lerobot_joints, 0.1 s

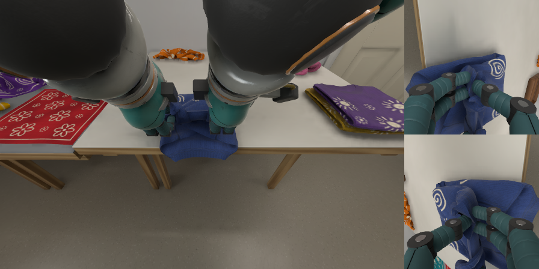R joints 93 33 -103 120 -144 81 121, 432 -34 867, 64 1 -77, -77 0 -64, 0, tips 0 -8 143, 12 8 145, -12 8 145. L joints 99 37 -113 125 -146 75 128, 430 76 866, 64 1 -77, 77 -2 64, 0, tips 0 8 143, 12 -9 145, -12 -9 145. Torso joints 487. Base. Head 0 45. Camera 189 0 1047, 71 0 -71, 0 -100 0
{"right_j1.pos": 92.6, "right_j2.pos": 33.3, "right_j3.pos": -103.2, "right_j4.pos": 120.2, "right_j5.pos": -144.2, "right_j6.pos": 80.6, "right_j7.pos": 121.1, "right_grip.pos": 0, "right_thumb_x.pos": 0.0, "right_thumb_y.pos": -7.9, "right_thumb_z.pos": 143.3, "right_index_x.pos": 11.5, "right_index_y.pos": 8.1, "right_index_z.pos": 145.2, "right_middle_x.pos": -11.5, "right_middle_y.pos": 7.8, "right_middle_z.pos": 145.2, "left_j1.pos": 99.3, "left_j2.pos": 37.0, "left_j3.pos": -113.2, "left_j4.pos": 124.9, "left_j5.pos": -145.6, "left_j6.pos": 75.4, "left_j7.pos": 127.6, "left_grip.pos": 0, "left_thumb_x.pos": 0.0, "left_thumb_y.pos": 8.1, "left_thumb_z.pos": 143.2, "left_index_x.pos": 11.5, "left_index_y.pos": -8.8, "left_index_z.pos": 145.0, "left_middle_x.pos": -11.5, "left_middle_y.pos": -9.4, "left_middle_z.pos": 144.8, "t1.pos": 487.2, "forward.pos": 0.0, "left.pos": 0.0, "turn_left.pos": 0.0, "pan.pos": 0.0, "tilt.pos": 45.1}

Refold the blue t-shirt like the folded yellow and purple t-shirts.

{"right_j1.pos": 89.7, "right_j2.pos": 29.7, "right_j3.pos": -106.9, "right_j4.pos": 119.9, "right_j5.pos": -153.0, "right_j6.pos": 85.8, "right_j7.pos": 125.9, "right_grip.pos": 0, "right_thumb_x.pos": 0.0, "right_thumb_y.pos": 3.1, "right_thumb_z.pos": 138.0, "right_index_x.pos": 11.5, "right_index_y.pos": -0.7, "right_index_z.pos": 141.2, "right_middle_x.pos": -11.5, "right_middle_y.pos": -1.8, "right_middle_z.pos": 141.1, "left_j1.pos": 95.6, "left_j2.pos": 32.8, "left_j3.pos": -116.1, "left_j4.pos": 124.6, "left_j5.pos": -153.9, "left_j6.pos": 82.5, "left_j7.pos": 132.8, "left_grip.pos": 0, "left_thumb_x.pos": 0.0, "left_thumb_y.pos": -2.7, "left_thumb_z.pos": 137.9, "left_index_x.pos": 11.5, "left_index_y.pos": -1.2, "left_index_z.pos": 141.9, "left_middle_x.pos": -11.5, "left_middle_y.pos": -1.2, "left_middle_z.pos": 141.9, "t1.pos": 486.9, "forward.pos": 0.0, "left.pos": 0.0, "turn_left.pos": 0.0, "pan.pos": 0.0, "tilt.pos": 45.1}
